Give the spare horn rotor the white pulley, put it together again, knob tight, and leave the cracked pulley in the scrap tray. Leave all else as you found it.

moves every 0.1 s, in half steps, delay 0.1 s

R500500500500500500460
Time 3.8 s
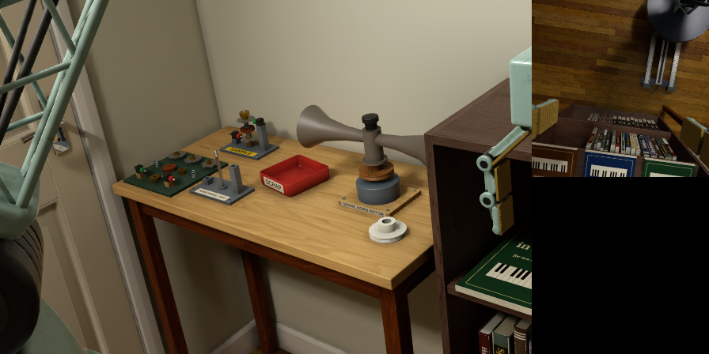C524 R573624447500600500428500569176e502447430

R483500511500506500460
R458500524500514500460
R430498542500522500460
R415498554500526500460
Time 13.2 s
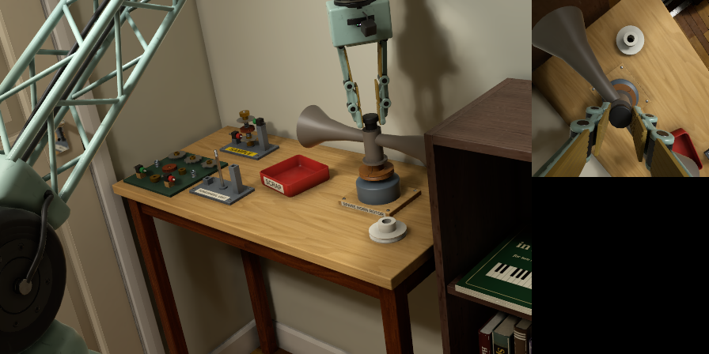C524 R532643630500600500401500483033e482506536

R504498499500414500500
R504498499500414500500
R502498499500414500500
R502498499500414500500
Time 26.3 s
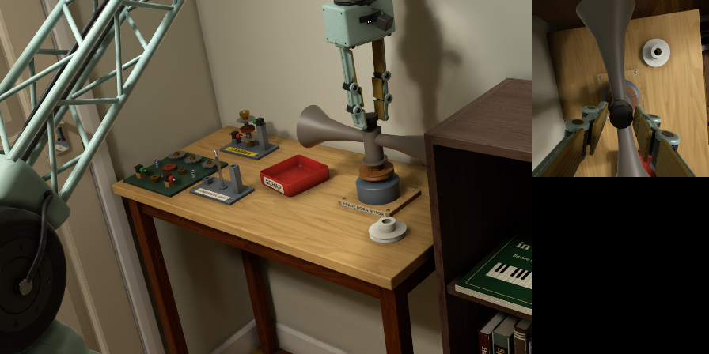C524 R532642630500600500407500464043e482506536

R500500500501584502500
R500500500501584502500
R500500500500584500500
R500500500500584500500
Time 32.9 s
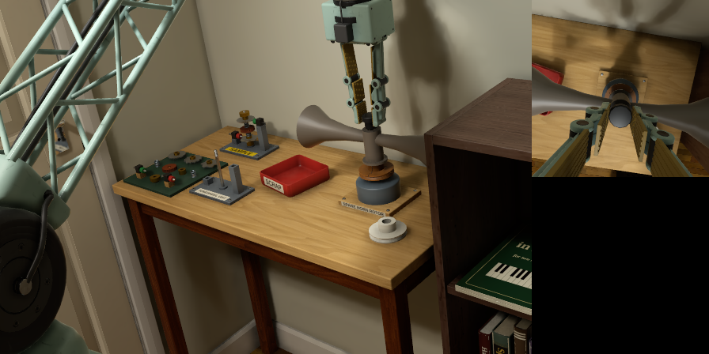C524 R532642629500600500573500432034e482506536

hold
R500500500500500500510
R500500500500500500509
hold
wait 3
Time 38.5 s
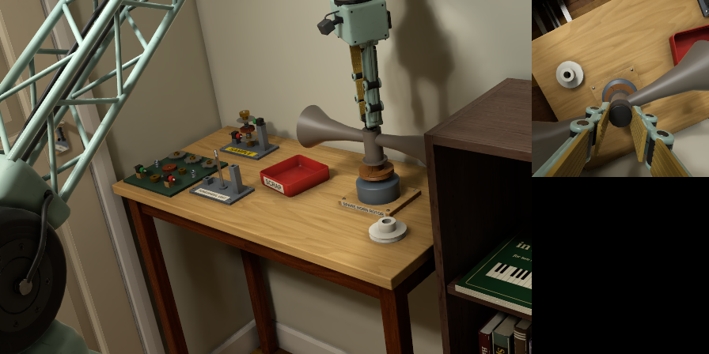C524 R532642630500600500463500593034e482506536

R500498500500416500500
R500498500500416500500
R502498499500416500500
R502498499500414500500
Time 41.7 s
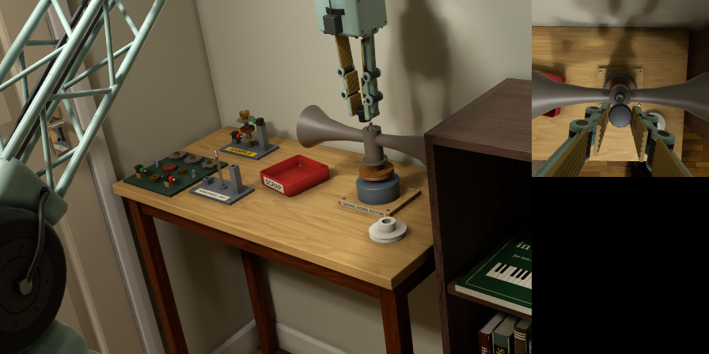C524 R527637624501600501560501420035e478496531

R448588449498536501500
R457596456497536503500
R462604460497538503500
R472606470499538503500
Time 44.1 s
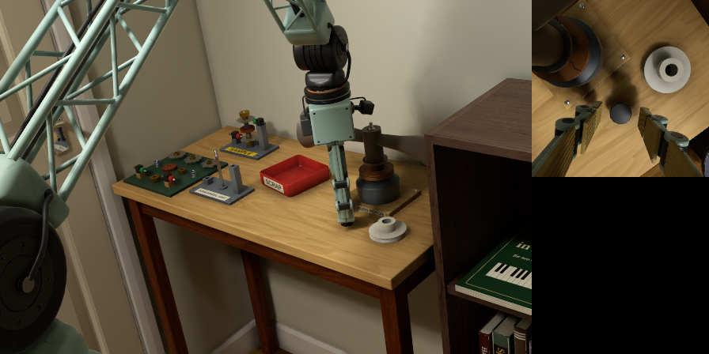C524 R511680608500600501497501400060e477506538

R506394506498530501500
R512394510499530503500
R517398517499530503500
R523400524498530501500
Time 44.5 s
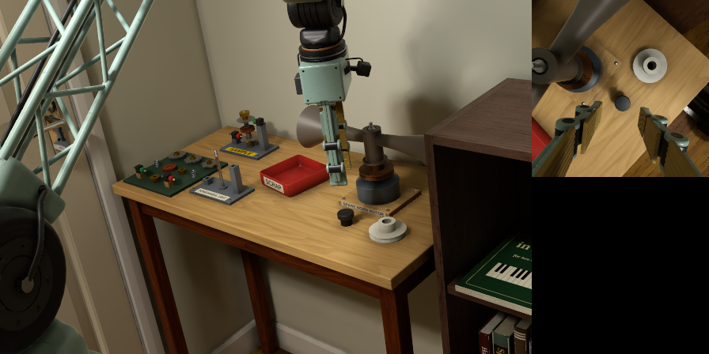C524 R513656610500600501474501403060e474491530

R531406533498528501500
R543416542498528501500
R556446554498528501500
R560478561500526500500
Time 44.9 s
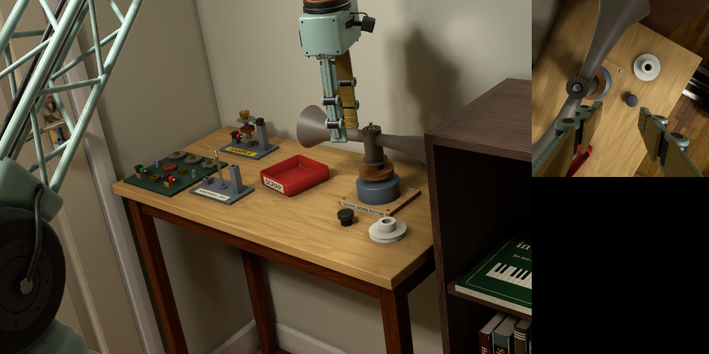C524 R520637617500600500454500411060e475490529

R560516561500526500500
R553544553502526499500
R534564537502524499500
R516568515504520499500
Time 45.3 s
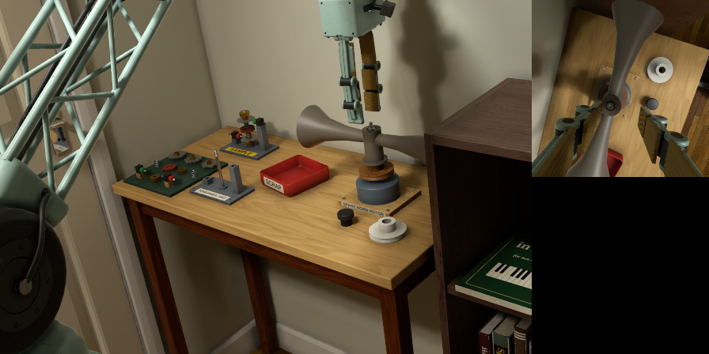C524 R531640629499600499438498421060e482507536

R506556504503514497500
R503542501503510497500
R501524502
R499510498502502499500
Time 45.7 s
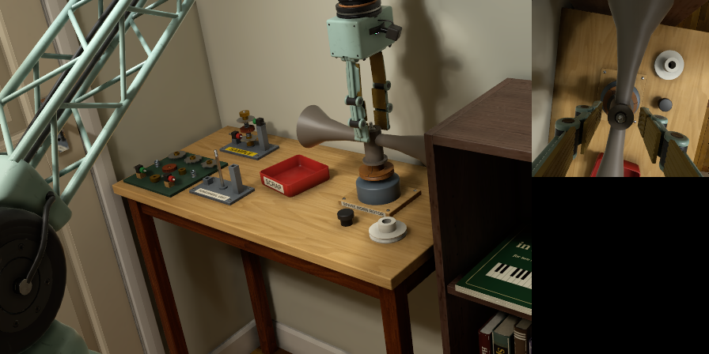C524 R532650630499600499431499427060e483511538

hold
hold
R501500502500500500468
hold
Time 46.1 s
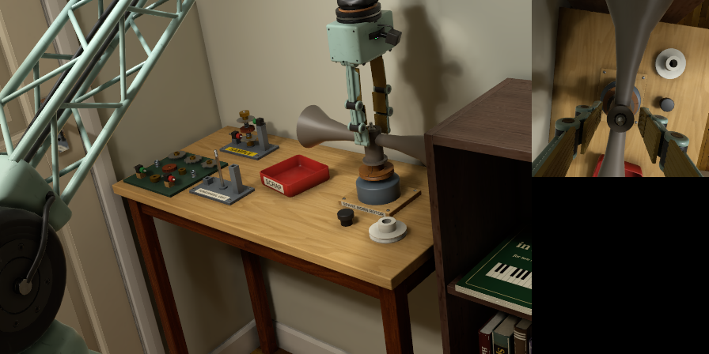C524 R532651629500600500431500428060e483510538

hold
hold
hold
hold
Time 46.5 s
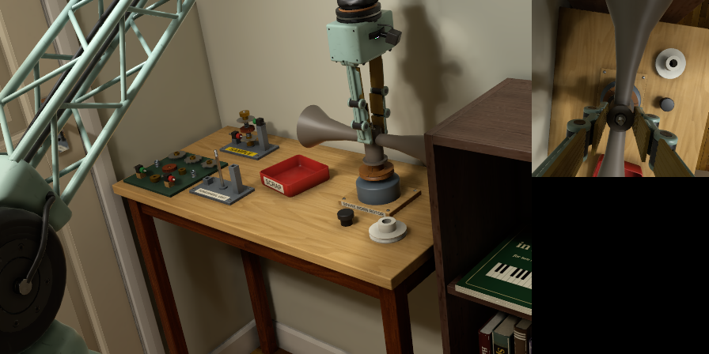C524 R532651630500600500431500428040e483511538

R500496500500498500500
R500472500500490500500
R500440500500482500500
R500408500500474500500
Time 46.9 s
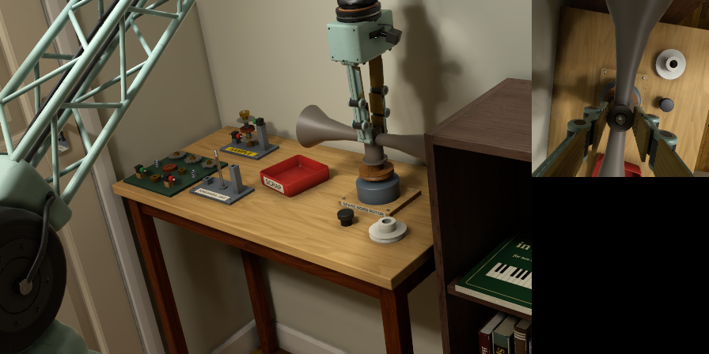C524 R532648630500600500434500425039e482508537

R500392500500468500500
R500394500500466500500
R500404500500470500500
R493436505500478500500
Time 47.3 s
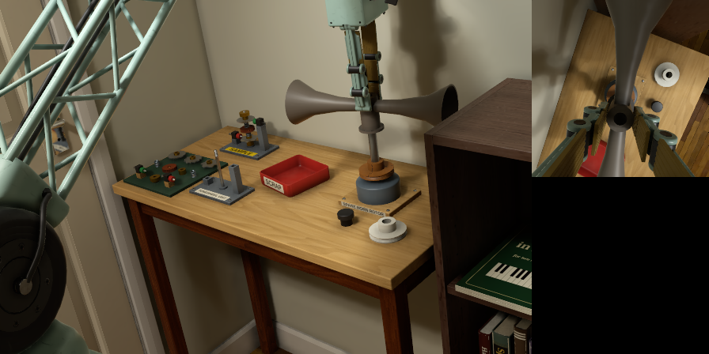C524 R532630629500600500451500413039e481500533

R481468511498484501500
R462508524497480499500
R444538533499474498500
R437564538500468500500
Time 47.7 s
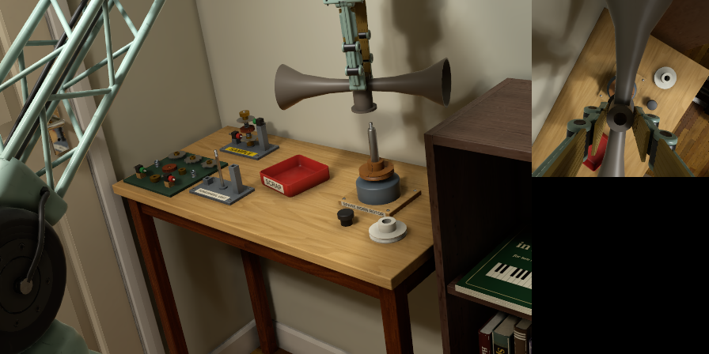C524 R527623633500600500467500406039e476499535

R438574535502466499500
R444582535503466501500
R449588529503466501500
R456594526503466501500
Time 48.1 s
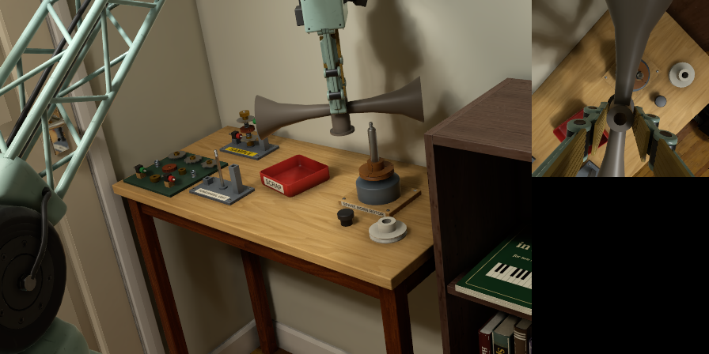C524 R514639640500600500492500400039e471508542

R462598520502466499500
R470600517502466499500
R477600513503468501500
R487588507501474502500
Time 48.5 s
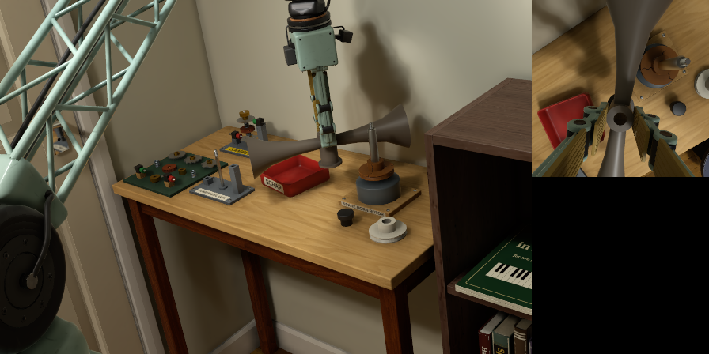C524 R507658644501600500514499401039e469517548

R496570501503482501500
R500544500502492499500
R501526497
R500512500
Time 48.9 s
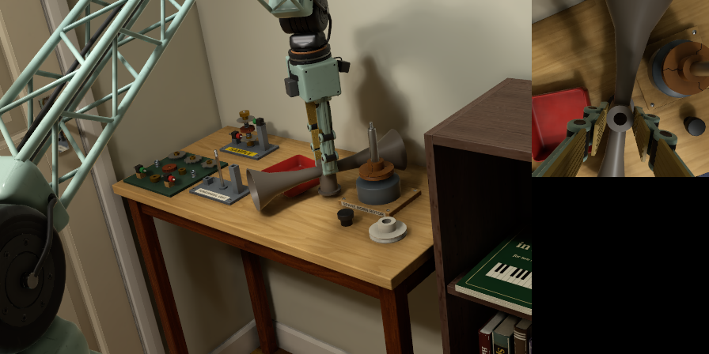C524 R505674645500600500528500404039e469527552

hold
hold
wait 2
R500500500500500500521
hold
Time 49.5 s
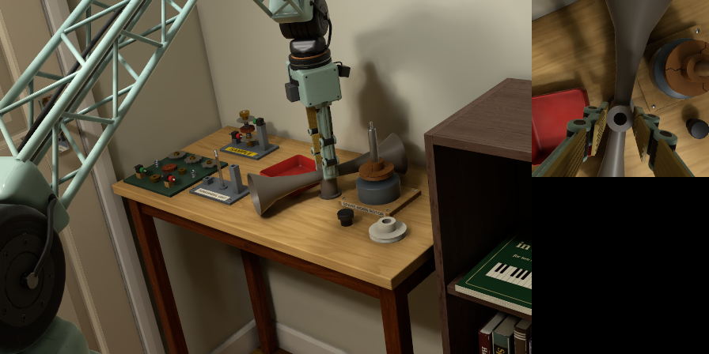C524 R505675645500600500528500404039e469527552

hold
hold
hold
hold
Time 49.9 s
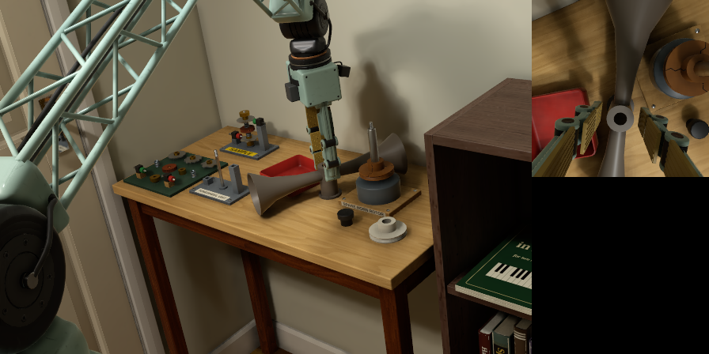C524 R505675645500600500528500404061e469527552

R500484500
R502458499
R507426495
R517408489
R530402483
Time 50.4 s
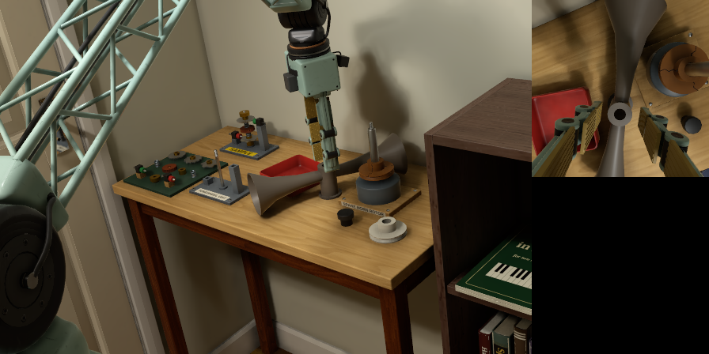C524 R506665645501600501528500404061e469518548

R541404477
R549410472
R556418467
R563434462
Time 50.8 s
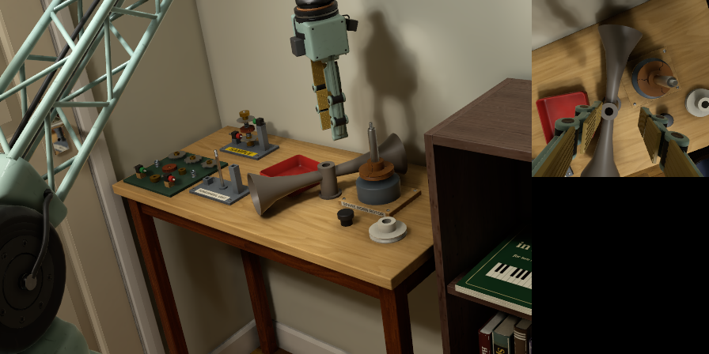C524 R515645639501600501528501404061e473507541

R569456460
R563490462
R551528471
R536564481
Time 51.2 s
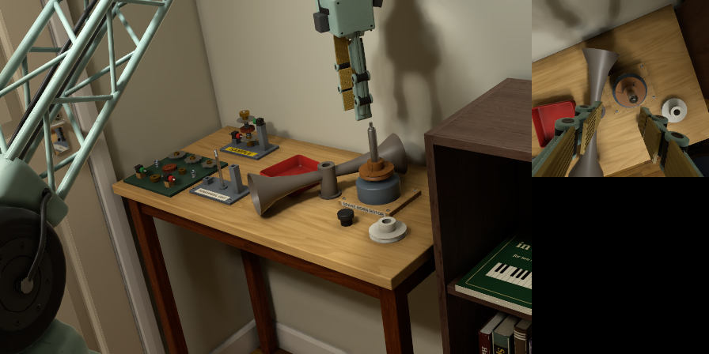C524 R528638632500600501528501404061e480505536

R519592489
R507600495
R502600499
R500582500
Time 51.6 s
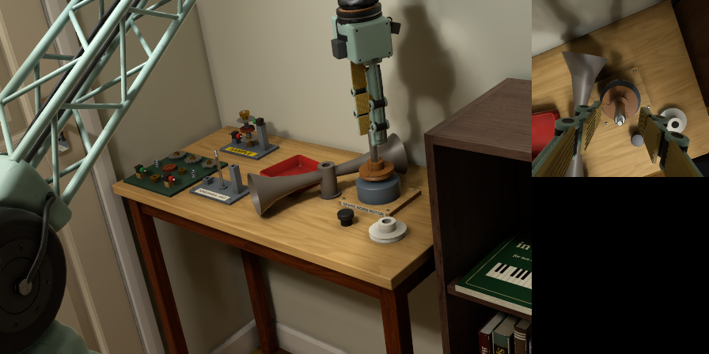C524 R532657630499600500528500404061e484516540

R500556500
R498530501
hold
hold
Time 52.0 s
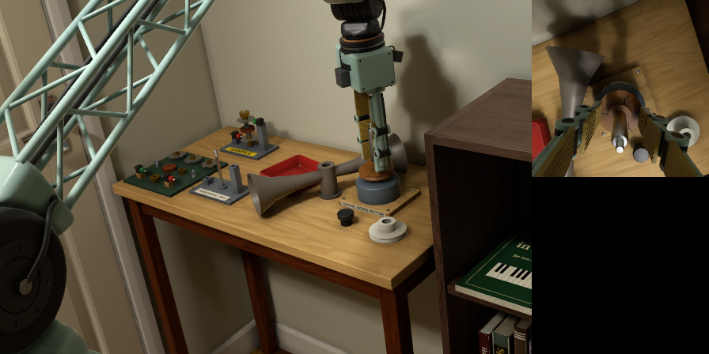C524 R532667630500600500528500404061e485520542

hold
R500500500
R500502500500500500468
hold
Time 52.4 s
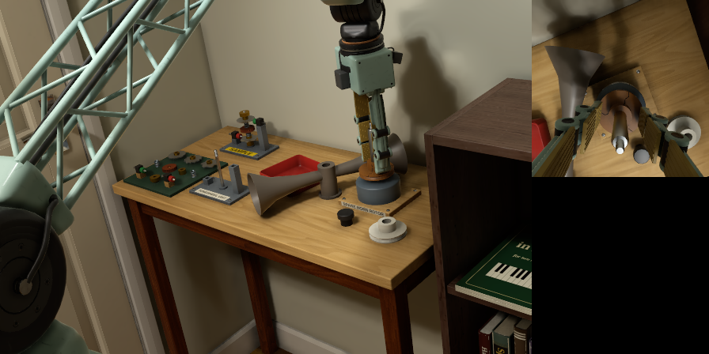C524 R532667630500600500528500404061e485520542

R500500500
hold
hold
hold
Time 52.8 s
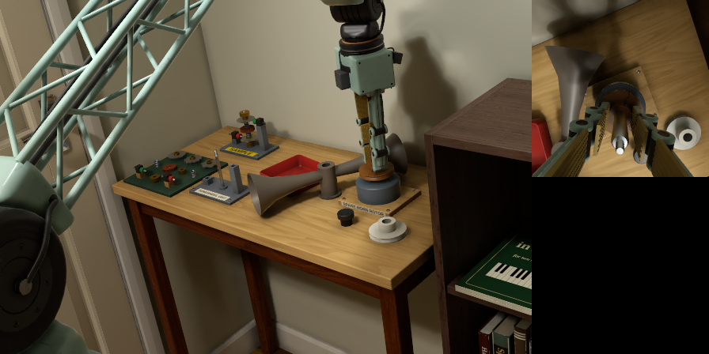C524 R532667630500600500528500404036e485520542

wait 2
R500482500500500500490
R500452500
R500416500
R500394500
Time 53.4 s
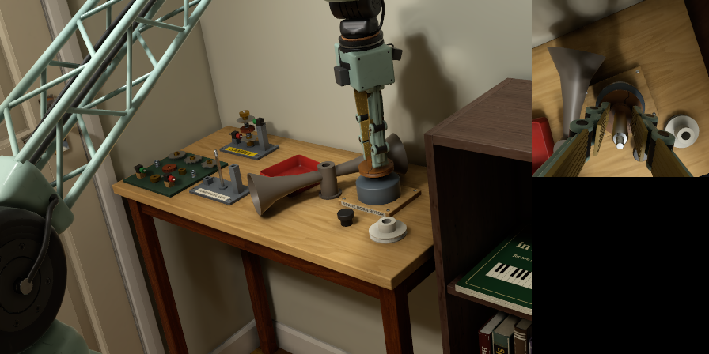C524 R532661630500600500528500404035e484514539

R500386500
R500382500
R499392503
R493412505
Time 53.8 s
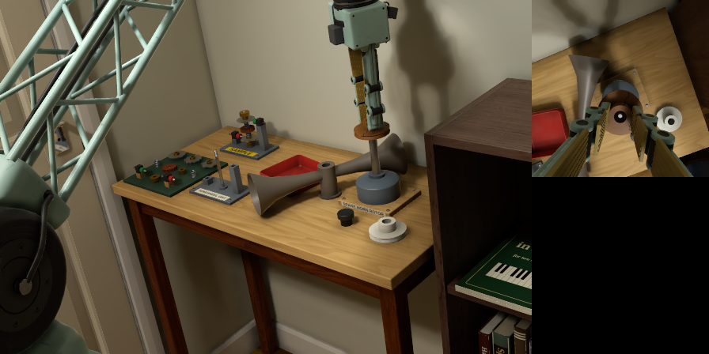C524 R532640630501600501528501404035e481504535

R477442519
R453472540
R432502560
R421528571
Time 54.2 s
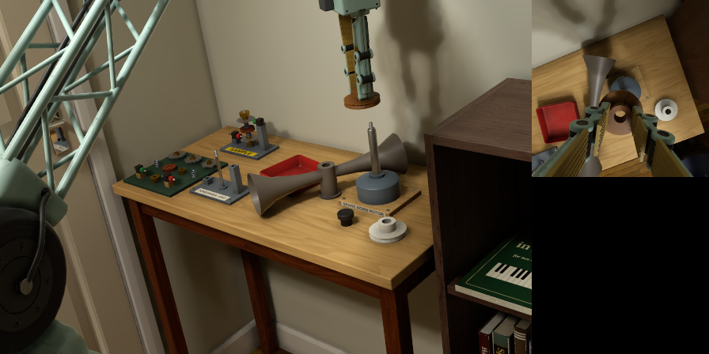C524 R525627635500600500528500404035e475502537

R418544572
R421552569
R426558565
R427566564
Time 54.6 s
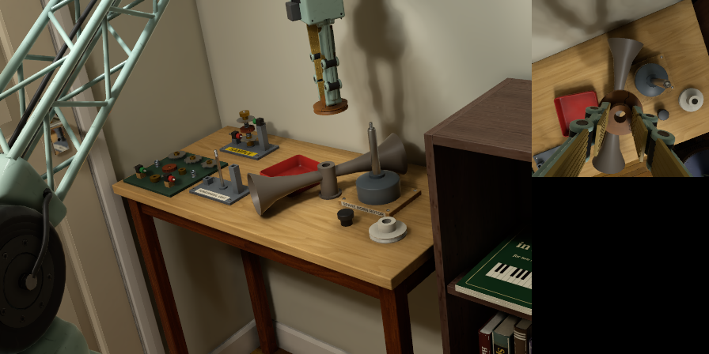C524 R509635649501600498528498404035e467515548

R429574562
R432578558
R439584554
R447592549
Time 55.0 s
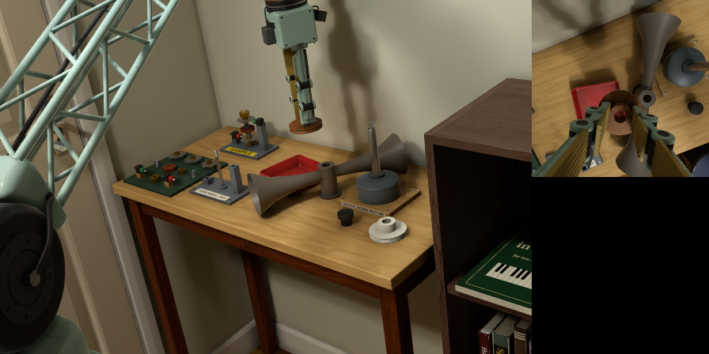C524 R494650662500600498528498404035e459532557

R460592536
R476578521
R491552510
R499524504
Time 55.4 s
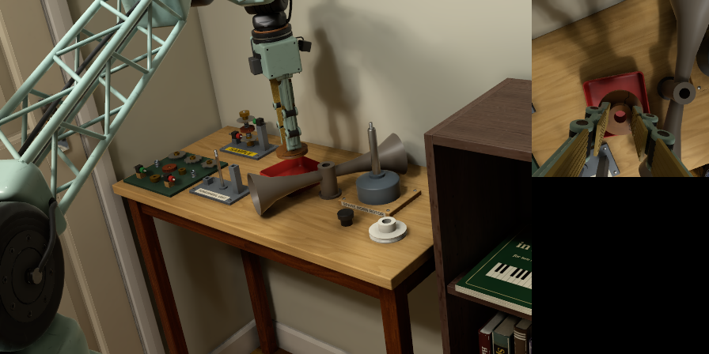C524 R487668668501600499528499404035e456545562

hold
hold
hold
R500522500
